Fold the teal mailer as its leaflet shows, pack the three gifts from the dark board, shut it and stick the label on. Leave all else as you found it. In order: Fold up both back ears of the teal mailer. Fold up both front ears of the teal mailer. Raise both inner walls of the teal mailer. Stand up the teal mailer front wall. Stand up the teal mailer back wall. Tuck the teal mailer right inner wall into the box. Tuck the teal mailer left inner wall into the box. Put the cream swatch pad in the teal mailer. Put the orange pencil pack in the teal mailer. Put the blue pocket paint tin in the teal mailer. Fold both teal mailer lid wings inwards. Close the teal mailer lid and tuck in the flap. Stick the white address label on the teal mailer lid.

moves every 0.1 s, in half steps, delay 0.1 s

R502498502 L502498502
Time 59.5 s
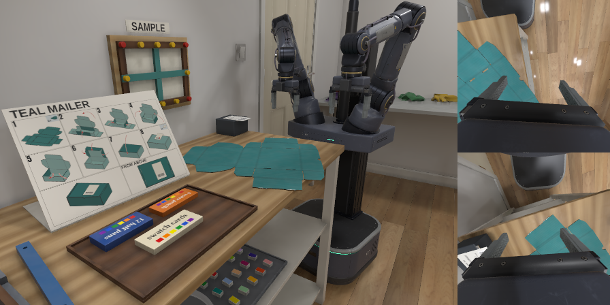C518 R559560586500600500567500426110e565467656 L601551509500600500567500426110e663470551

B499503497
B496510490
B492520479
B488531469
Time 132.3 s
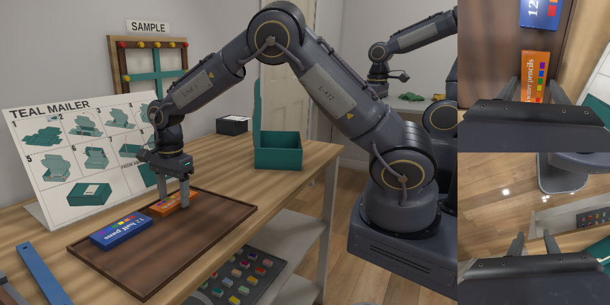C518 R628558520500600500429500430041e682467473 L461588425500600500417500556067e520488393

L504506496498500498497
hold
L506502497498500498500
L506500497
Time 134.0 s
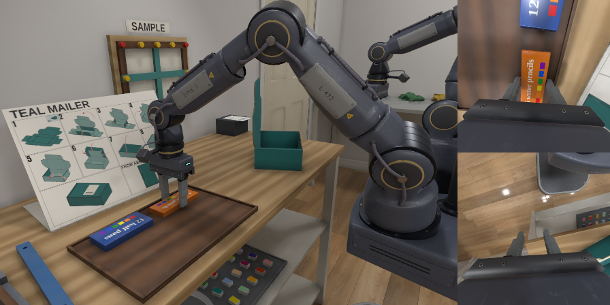C518 R628558520500600500429500430041e682468473 L462588424500600500417500556053e521488393

hold
L502498498500500500497
hold
L502492498
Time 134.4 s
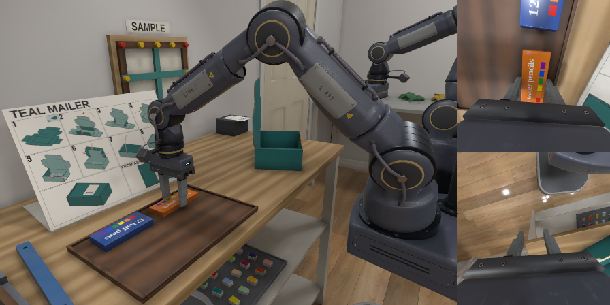C518 R628558520500600500429500430041e682468473 L462588424500600500417500556049e521488393

L502460500
L510426503
L537414512500496500500
L566424521500490500500
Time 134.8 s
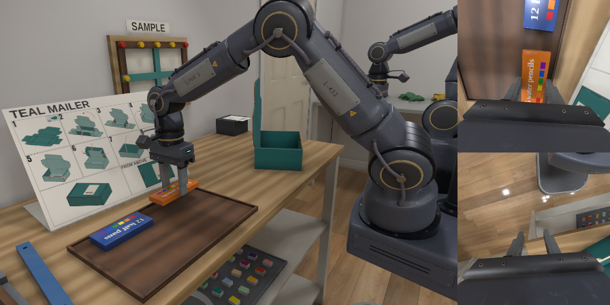C518 R628558520500600500429500430041e682468473 L463578425500600500417500556049e524485392

L593436530500486500500
L613448536500482500500
L626464541500482500500
L634474544500480500500
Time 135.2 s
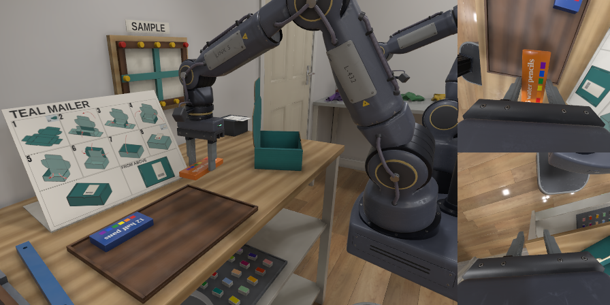C518 R628558520500600500429500430041e682468473 L483566432499600500412500547049e537474388

L638486544500480498500
L640494544500480498500
L640498546500480498500
L638498548500480498500
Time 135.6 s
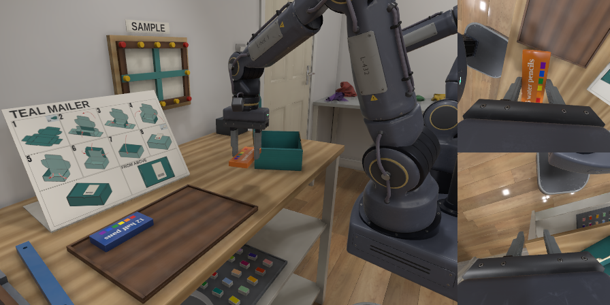C518 R628558520500600500429500430041e682468473 L512563441499600500406500534049e549469383

L625500557500482498500
L606500567500484500500
L582502583500488498500
L562502599502490498500
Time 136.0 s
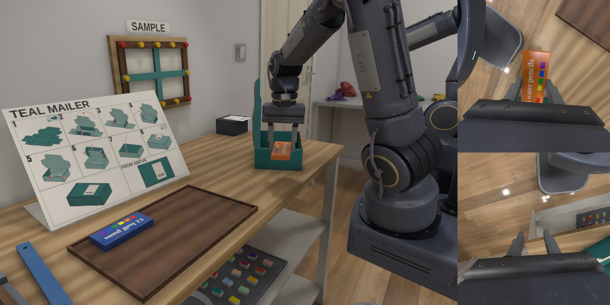C518 R628558520500600500429500430041e682468473 L537563454499600499402499521049e552467385

L537502614
L519500629
L508502636500498500500
L502502639
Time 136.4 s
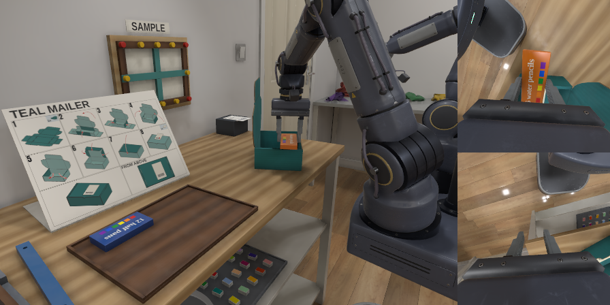C518 R628558521500600500429500430041e682468473 L544564479500600500402500518049e549470406

L500502641
L499502633
L500502582
L499500526
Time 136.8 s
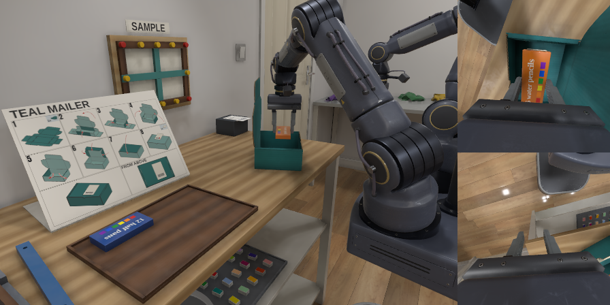C518 R628558521500600500429500430041e682468473 L545565508500600499401500517049e548481431

hold
hold
hold
L498498498
hold
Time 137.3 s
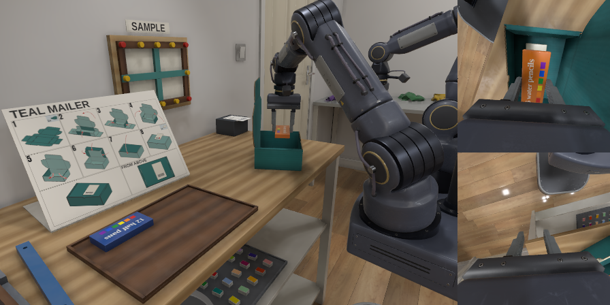C518 R628558521500600500429500430041e682468473 L544565509500600500401500517049e548483434

hold
hold
hold
L498500496
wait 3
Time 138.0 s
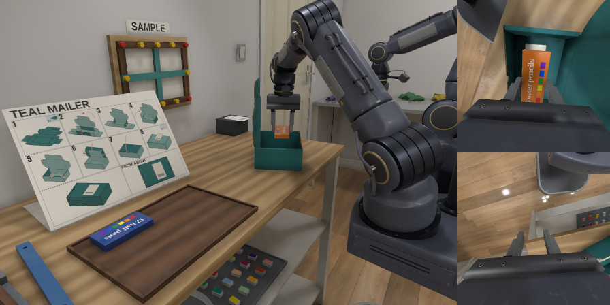C518 R628558521500600500429500430041e682468473 L544565509500600500401500517049e548483434

L500528498
L498558500
L498570500
L500564498
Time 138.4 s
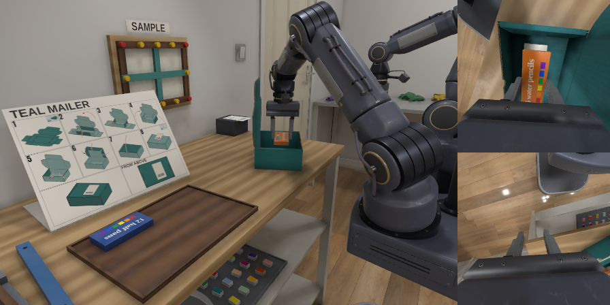C518 R628558521500600500429500430041e682468473 L544573509500600500401500517049e547484436

L500552498
L500540498
L500530498
L500520498
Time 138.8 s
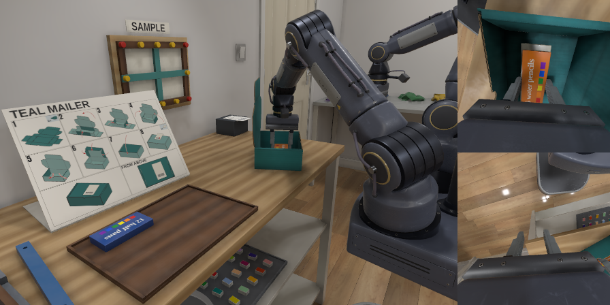C518 R628558521500600500429500430041e682468473 L544583509500600500402500517049e546488439

L500510498
hold
hold
L500498498
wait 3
L500498498500500500522
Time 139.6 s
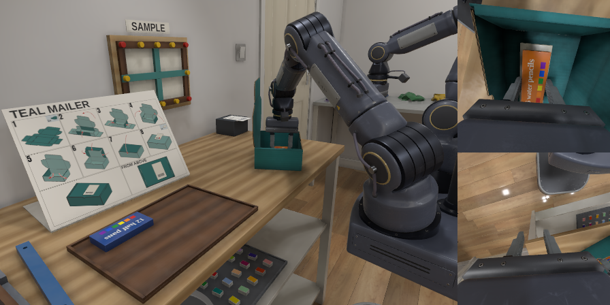C518 R628558521500600500429500430041e682468473 L544585509500600500401500517049e546489440

hold
hold
hold
hold
hold
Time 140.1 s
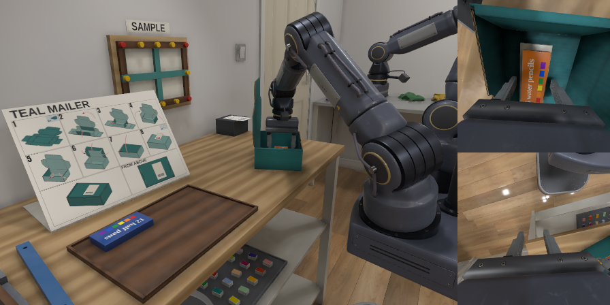C518 R628558521500600500429500430041e682468473 L544585509500600500401500517071e546489440

L500482498
L500440496
L501404492
L500398478
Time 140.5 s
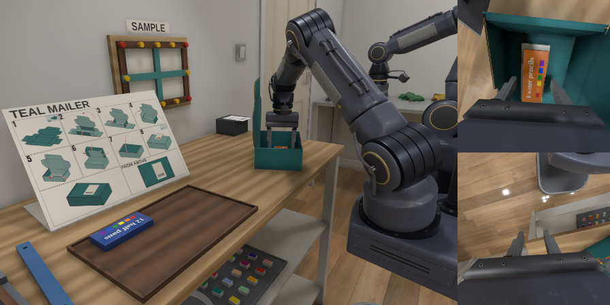C518 R628558521500600500429500430041e682468473 L544577509500600500401500517071e546487439

L501422452500502498500
L501454416
L500480385500500500500
L499492367
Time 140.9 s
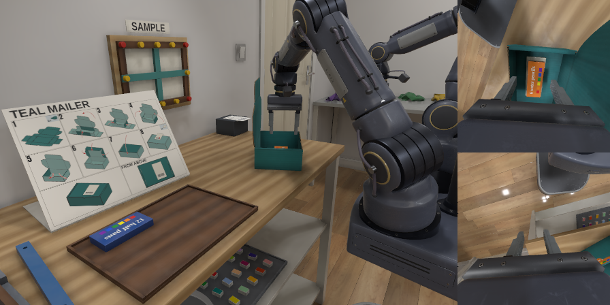C518 R628558521500600500429500430041e682468473 L544563496500600500402500518071e547478426

L498498359
L494500363
L485500370498502500500
L470500378498504500500
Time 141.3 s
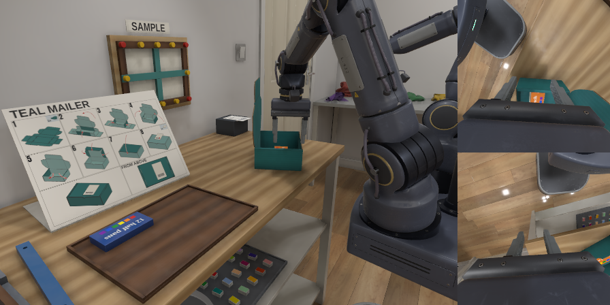C518 R628558520500600500429500430041e682468473 L543563468500600501402500518071e549469401

L449500388498506500500
L430500402498508500500
L412500413498510500500
L398498419500512500500
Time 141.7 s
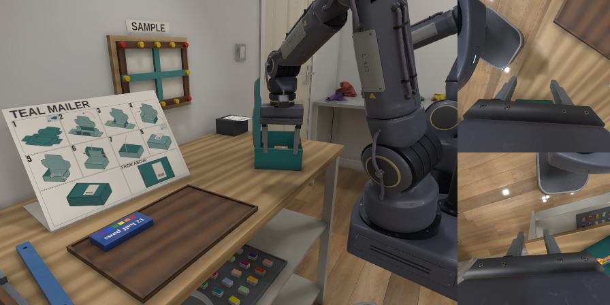C518 R628558520500600500429500430041e682467473 L531563446500600500403500523071e553467382

L385498426500514500500
L379498427500516502500
L379500429500516502500
L382500432500514502500
